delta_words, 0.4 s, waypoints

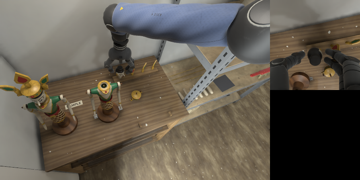R -22 708 527, 0 100 0, 99 0 12, 62, tips 0 -43 177, 15 42 178, -15 41 178. Base. Camera 801, 8 87 49, 100 -9 0

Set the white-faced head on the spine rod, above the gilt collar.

R down 4 near 1 tipaway 0 close 2t500502500i500498500m500498500 B500500500
